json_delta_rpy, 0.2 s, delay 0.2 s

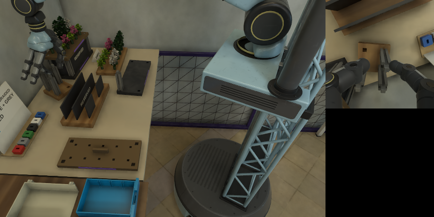R 836 306 974, -1 3 -100, -1 100 3, 33, tips 0 -30 176, 30 125 157, 0 27 178, -30 124 158. Base. Camera 10 777 1521, 35 -62 -70, -87 -49 0

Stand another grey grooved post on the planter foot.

{"arm": {"position": {"x": 2.0, "y": 1.5, "z": -0.3}}}
